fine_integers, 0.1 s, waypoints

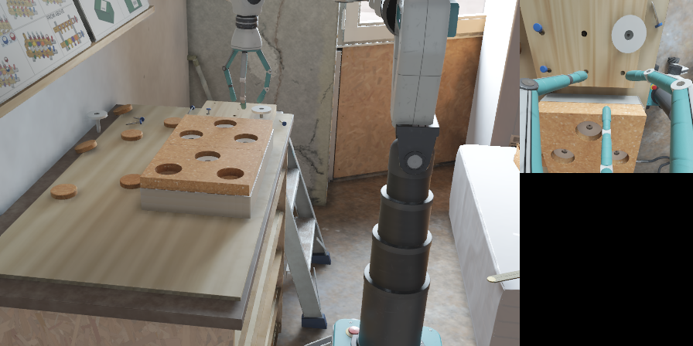R 434 -298 115, 1 2 -100, -88 47 0, 68, tips 0 -40 200, 35 20 199, -35 21 199. Base. Camera 169 1370 690, 12 -90 -43, -99 -14 1
43448,-29813,11536,-16030,26800,236,6829,0,-4044,19977,3507,2019,19927,-3510,2065,19933,0,0,0

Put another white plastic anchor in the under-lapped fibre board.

40573,-36669,10454,-19106,24885,37,6831,0,-4067,19979,3429,1966,19933,-3546,2075,19937,-8,-35,-2
